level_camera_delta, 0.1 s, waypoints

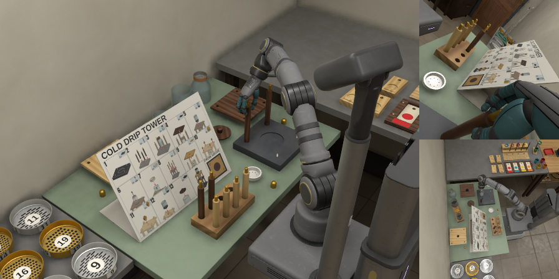R 124 1064 1464, 0 100 0, -77 0 -64, 26, tips 13 20 105, 20 58 105, 6 59 106. Base. Camera 1237, 0 63 77, 100 1 0

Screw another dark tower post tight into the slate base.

R498502500500501500493t500506500i500495500m500494500 B500500500
